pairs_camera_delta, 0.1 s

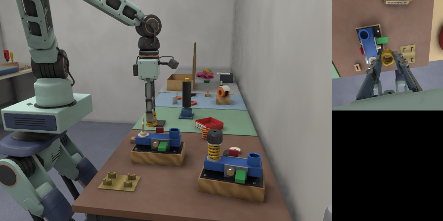R -52 9 917, 1 96 28, -5 28 -96, 36. Base. Camera 483, -1 -96 -29

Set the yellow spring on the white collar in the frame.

position x=-19 y=-27 z=+39 rotation rx=+0.5 ry=-0.5 rz=-0.1 grip=-6 | base forward=+0 left=+0 turn_left=+0.0
